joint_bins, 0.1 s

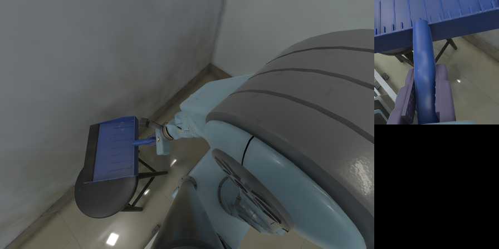R joints -96 22 -15 140 -57 -58 -140, -21 420 601, -61 52 -61, 64 77 1, 21. Torso joints 135. Camera -19 222 1096, 27 24 -93, 67 -74 0

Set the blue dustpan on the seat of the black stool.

123 136 134 125 134 128 121 0 128
